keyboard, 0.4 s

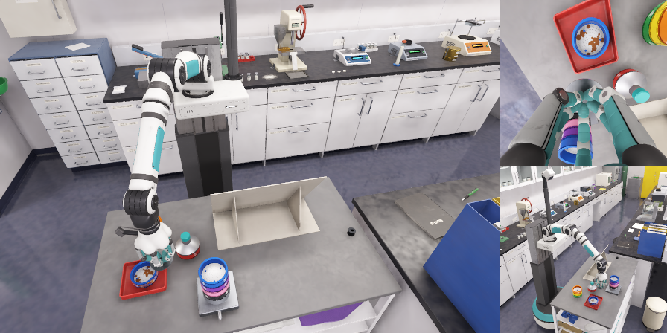R -288 787 502, 0 100 -3, 86 1 50, 7, tips 0 -11 146, 13 -4 146, 7 11 146, -6 9 146, -9 -3 146. Base. Camera 943, 0 64 77, 100 1 0

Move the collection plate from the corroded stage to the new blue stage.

> d82 r41 s19 x7 middle 1 -1 0 ring -1 0 1 little -2 1 1
